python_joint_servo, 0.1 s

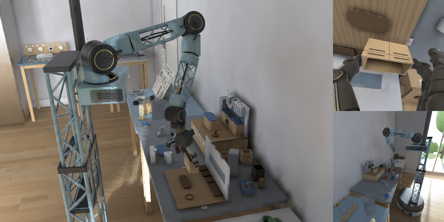R joints -27 75 -22 134 -27 -48 -63, 473 32 121, 27 10 -96, -33 94 0, 108, tips 0 -70 176, 30 97 175, 0 62 178, -30 100 175. Torso joints 895. Base. Camera 301 -1463 1046, 3 92 -40, 100 -5 -3
arm.servo_j([-0.479, 1.306, -0.384, 2.333, -0.474, -0.842, -1.095])
arm.gripper.move(0.108)
arm.move_thumb(0.000, -0.070, 0.176)
arm.move_index(0.030, 0.097, 0.175)
arm.move_middle(0.000, 0.062, 0.178)
arm.move_ring(-0.030, 0.100, 0.175)
torso.move(0.895)
base.move(0.000, 0.000, 0.000)

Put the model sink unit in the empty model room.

arm.servo_j([-0.455, 1.305, -0.397, 2.323, -0.503, -0.840, -1.095])
arm.gripper.move(0.094)
arm.move_thumb(0.000, -0.057, 0.177)
arm.move_index(0.030, 0.095, 0.177)
arm.move_middle(0.000, 0.044, 0.178)
arm.move_ring(-0.030, 0.101, 0.174)
